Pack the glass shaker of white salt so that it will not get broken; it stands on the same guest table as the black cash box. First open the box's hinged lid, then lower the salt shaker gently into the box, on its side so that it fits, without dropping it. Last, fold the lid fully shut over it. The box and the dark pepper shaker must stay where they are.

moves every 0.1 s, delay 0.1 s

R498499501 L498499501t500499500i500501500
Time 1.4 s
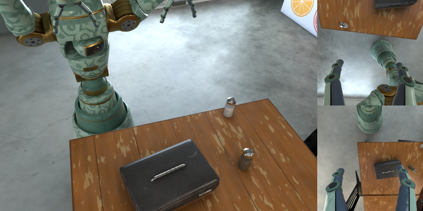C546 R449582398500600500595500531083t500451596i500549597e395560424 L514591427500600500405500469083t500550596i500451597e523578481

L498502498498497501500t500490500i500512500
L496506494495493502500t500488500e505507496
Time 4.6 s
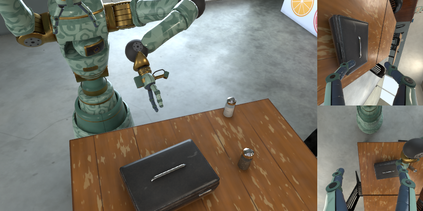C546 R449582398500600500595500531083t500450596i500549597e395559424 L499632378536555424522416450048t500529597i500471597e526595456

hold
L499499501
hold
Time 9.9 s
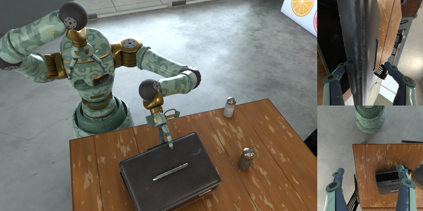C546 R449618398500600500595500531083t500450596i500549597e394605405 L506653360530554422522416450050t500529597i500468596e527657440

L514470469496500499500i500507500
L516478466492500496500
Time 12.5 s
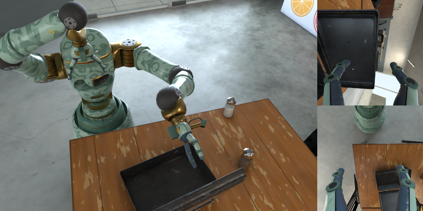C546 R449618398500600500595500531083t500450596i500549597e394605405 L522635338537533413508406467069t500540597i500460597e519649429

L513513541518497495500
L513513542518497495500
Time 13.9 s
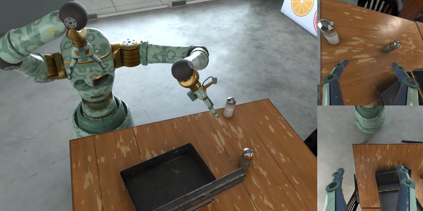C546 R449618398500600500595500531083t500450596i500549597e394605405 L545657400563574476501468405072t500541597i500459597e537650464

L513514540517497495500e503500524
Re502501499 L512513539517497495500e501494526
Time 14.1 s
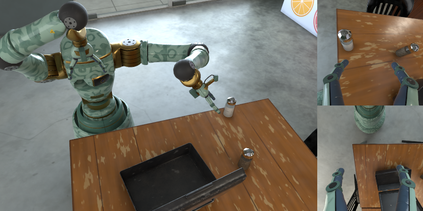C546 R449618398500600500595500531083t500450596i500549597e394605405 L548660409567574487502481402072t500541597i500459597e538650469

Re502501499 L510510532514497496500e500492521
L507507523510498497500e499494515
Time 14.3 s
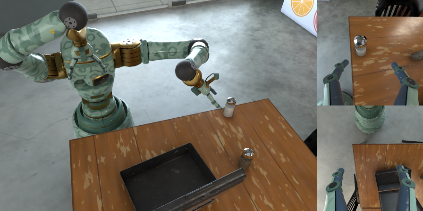C546 R449618398500600500595500531083t500450596i500549597e394605405 L551663417569572498504493400072t500541597i500459597e539649475

L503503513505499498500e499497508
Le499499501
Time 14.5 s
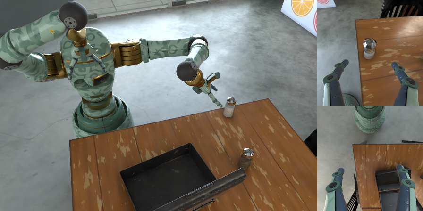C546 R449618398500600500595500531083t500450596i500549597e394605405 L553665421571571503505499400072t500541597i500459597e538648479

hold
hold
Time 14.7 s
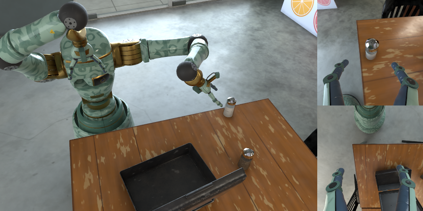C546 R449618398499600500595500531083t500450596i500549597e394605405 L553665422571570503505500400072t500541597i500459597e538648480

L509509500500500500500t500495500i500504500
L519520499i500510500
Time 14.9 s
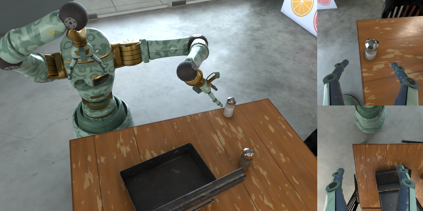C546 R449618398500600500595500531083t500450596i500549597e394605405 L553665422571570503505500400071t500541597i500459597e538648480

L523524499
L522523500t500498500i500503500
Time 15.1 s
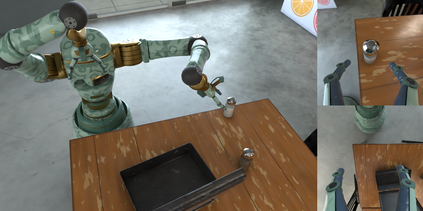C546 R449618398500600500595500531083t500450596i500549597e394605405 L558671421571570504505500400062t500537597i500465597e538649481

L518519501500500500500i500502500
L513514501t500498500
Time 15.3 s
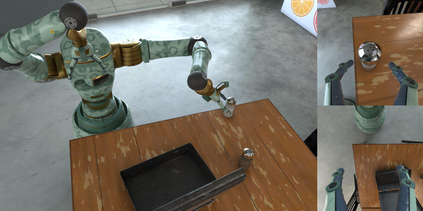C546 R449618398500600500595500531083t500450596i500549597e394605405 L563676421571571504505500400058t500536597i500467597e538651482

L506507501t500497500
L501501501t500497500i500499500
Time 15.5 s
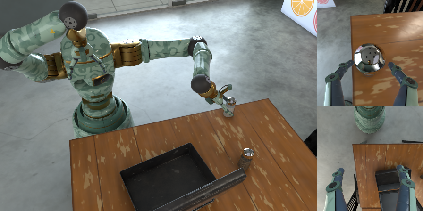C546 R449618398500600500595500531083t500450596i500549597e394605405 L566678421571571504505500400057t500535597i500468597e538652483

Lt500491500i500514499
Lt500498500i500501500
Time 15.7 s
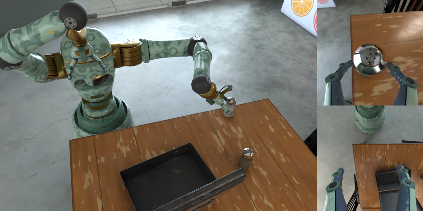C546 R449618398500600500595500531083t500450596i500549597e394605405 L566679421571571504505500400054t500533597i500468597e538652483

Lt500489499i500516497
Lt500503500i500494500
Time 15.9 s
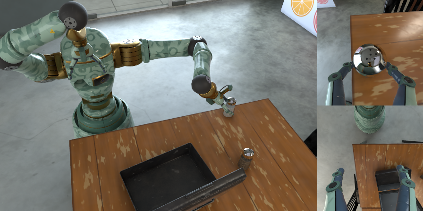C546 R449618398500600500595500531083t500450596i500549597e394605405 L566679421571571504505500400045t500529597i500474597e538652483

Lt500499500i500505500
Lt500496500i500498500
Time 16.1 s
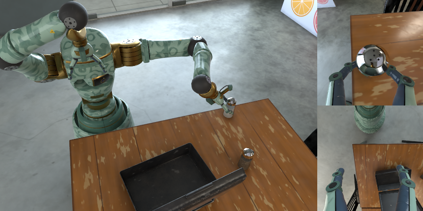C546 R449618398500600500595500531083t500450596i500549597e394605405 L566678421571571504505500400041t500528597i500476597e538652483

Lt500495500
Lt500495500
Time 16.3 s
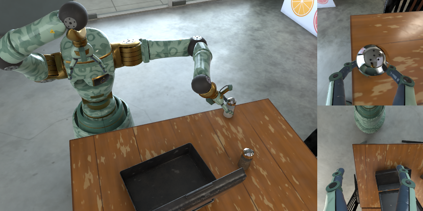C546 R449618398500600500595500531083t500450596i500549597e394605405 L566678421571571504505500400038t500525597i500477597e538652483

Lt500496499i500506499
Lt500488497i500519495
Lt500482494i500528490
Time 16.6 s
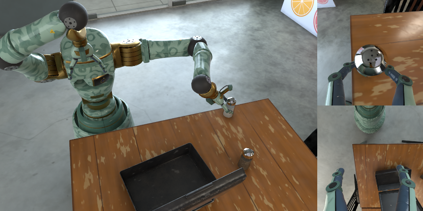C546 R449618398500600500595500531083t500450596i500549597e394605405 L566678421571571504505500400036t500523597i500477596e538652483

Lt500482494
L498491499499500501500t500480493i500527489
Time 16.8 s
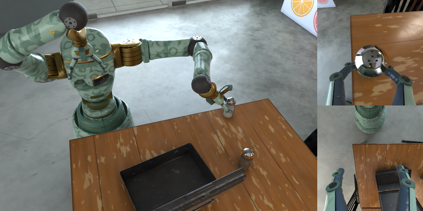C546 R449618398500600500595500531083t500450596i500549597e394605405 L566678421571571504505500400032t500522596i500479596e538652483

L496478496499500502500
L490471489497499505500t500479493i500528488
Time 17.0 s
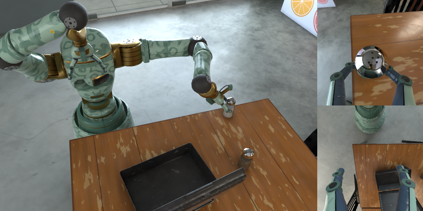C546 R449618398499600500595500531083t500450596i500549597e394605405 L566677421570571503505500400031t500522596i500480596e538651483

L481472479493497511500i500529487
L476475472491497515500t500478492i500530486
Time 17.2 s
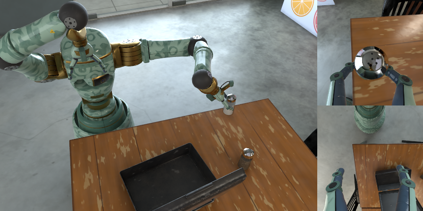C546 R449618398500600500595500531083t500450596i500549597e394605405 L564671419568573502506498400031t500521596i500479596e539650480

L475478470490497516500t500479492e496482472
L474480469490497516500e495482471
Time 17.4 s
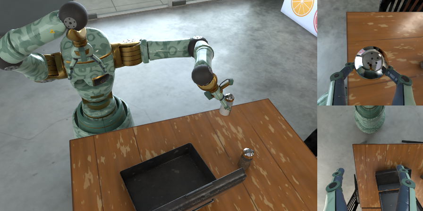C546 R449618398500600500595500531083t500450596i500549597e394605405 L559666413559581499509492401031t500521596i500479596e538647474

L473481469490497515500
L473484468490497515500
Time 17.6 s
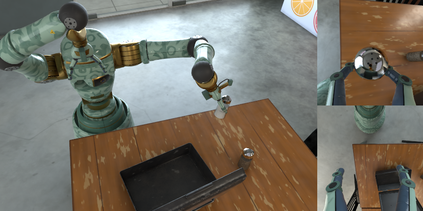C546 R449618398499600500595500531083t500450596i500549597e394605405 L554662406549587494512486402031t500521596i500479596e537643469

L473486468490497516500
L473488468491497516500
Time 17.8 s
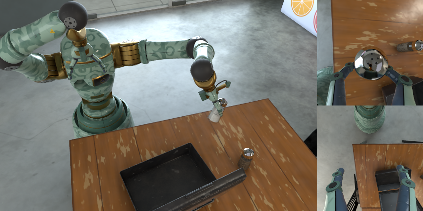C546 R449618398500600500595500531083t500450596i500549597e394605405 L548659399539591488516481403031t500521596i500479596e536641463

L473490467491497516500
L472493467490497516500
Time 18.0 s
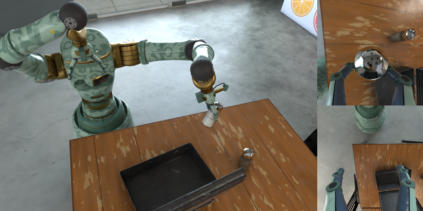C546 R449618398499600500595500531083t500450596i500549597e394605405 L542657391528595483521477405031t500521596i500479596e534639458

L472495467490497516500
L472497467490497516500
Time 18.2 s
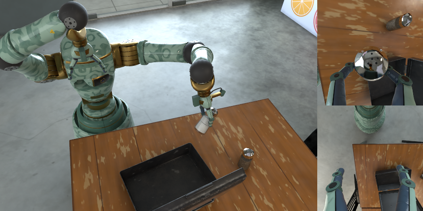C546 R449618398500600500595500531083t500450596i500549597e394605405 L536656384516596477526473407031t500521596i500479596e532638452

L472499467490497515500
L472502467490497515500
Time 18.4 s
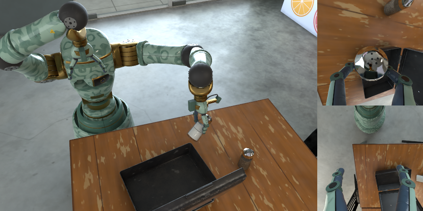C546 R449618398500600500595500531083t500450596i500549597e394605405 L529655376505595470532470410031t500521596i500479596e530639448

L472504467490497516500
L473506467490496516500
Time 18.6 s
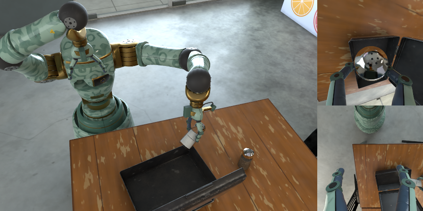C546 R449618398500600500595500531083t500450596i500549597e394605405 L523656369495593463538468413031t500521596i500479596e528640443

L473508468490496516500
L473510469490497516500
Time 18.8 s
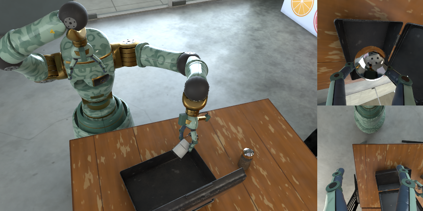C546 R449618398500600500595500531083t500450596i500549597e394605405 L517657361485589456544467417031t500521596i500479596e526642439

L473512469490497515500
L474515469491497515500
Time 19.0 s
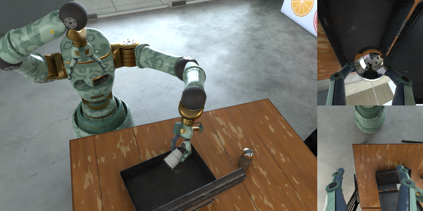C546 R449618398500600500595500531083t500450596i500549597e394605405 L511659354475583450550467420031t500521596i500479596e524645436

L475519470491497515500
L480523477492498512500
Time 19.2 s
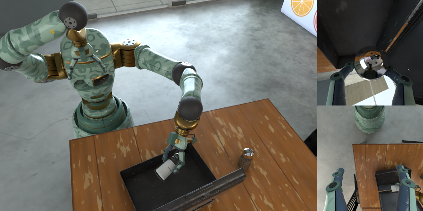C546 R449618398500600500595500531083t500450596i500549597e394605405 L506663347467576444556468424031t500521596i500479596e521648432

L488525489495499507500
L495519497
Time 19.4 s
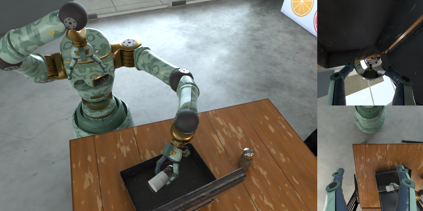C546 R449618398500600500595500531083t500450596i500549597e394605405 L501668341461569439560469426031t500521596i500479596e519653429

L499509501
hold
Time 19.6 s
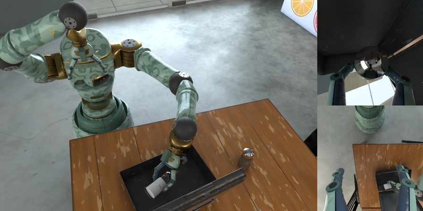C546 R449618398500600500595500531083t500450596i500549597e394605405 L500672340460567438561469427031t500521596i500479596e519656429

hold
hold
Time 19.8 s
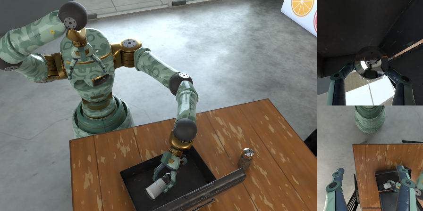C546 R449618398500600500595500531083t500450596i500549597e394605405 L500673340460567438561469427031t500521596i500479596e519656430

L499507501
L499516501
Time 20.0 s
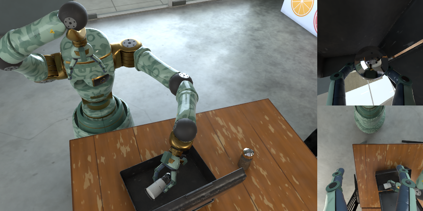C546 R449618398500600500595500531083t500450596i500549597e394605405 L500673340460567438561469427031t500521596i500479596e519656430

L499518502
L499515502
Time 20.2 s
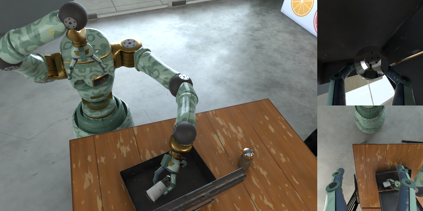C546 R449618398500600500595500531083t500450596i500549597e394605405 L500678340460567438561469427031t500521596i500479596e519658430

L499511502
L499508502
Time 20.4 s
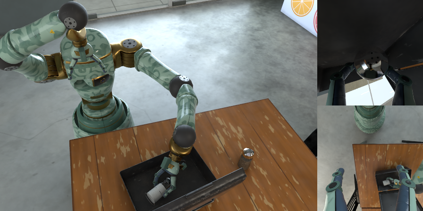C546 R449618398500600500595500531083t500450596i500549597e394605405 L500681340460567438561469427031t500521596i500479596e519660430

L499505501
L499503501
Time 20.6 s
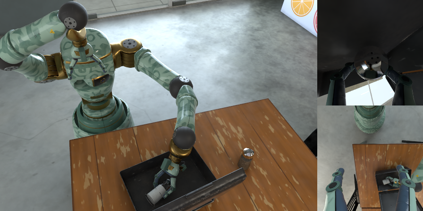C546 R449618398500600500595500531083t500450596i500549597e394605405 L500683340460567438561469427031t500521596i500479596e520661430

L498501501
hold
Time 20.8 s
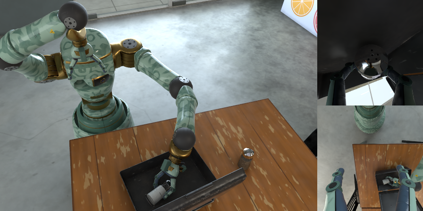C546 R449618398500600500595500531083t500450596i500549597e394605405 L500684340460567438561469427031t500521596i500479596e519661430

hold
hold
Lt500489497i500517495
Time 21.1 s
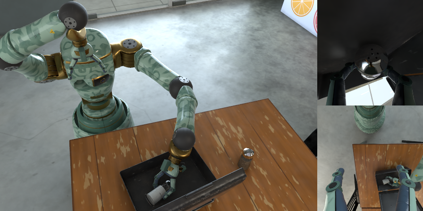C546 R449618398500600500595500531083t500450596i500549597e394605405 L500684340460567438561469427031t500521596i500479596e519661430

Lt500499500i500501500
Lt500502500i500498500
Lt500504500i500496500
Lt500510500i500490500
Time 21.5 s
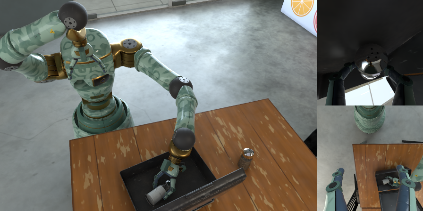C546 R449618398500600500595500531083t500450596i500549597e394605405 L500684340460567438561469427036t500523596i500477597e519661430

Lt500510500i500490500
Lt500506500i500493500
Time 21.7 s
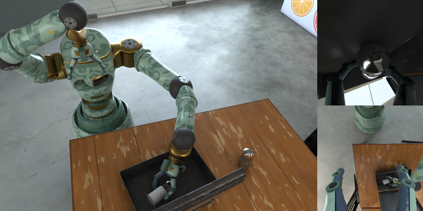C546 R449618398500600500595500531083t500450596i500549597e394605405 L500684340460567438561469427046t500529596i500472597e519661430

hold
hold
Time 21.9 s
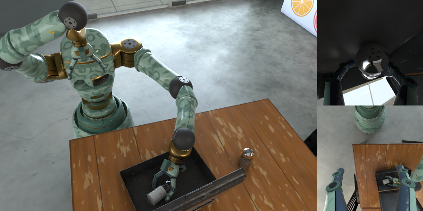C546 R449618398500600500595500531083t500450596i500549597e394605405 L500684340460567438561469427053t500533596i500469597e519661430

hold
L500492502i500497500
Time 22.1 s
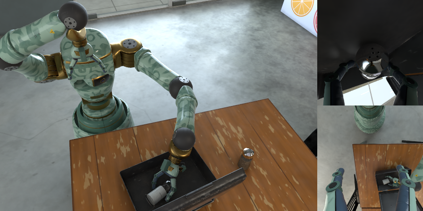C546 R449618398500600500595500531083t500450596i500549597e394605405 L500684340460567438561469427053t500533596i500469597e519661430

L501480504
L502469506i500499500
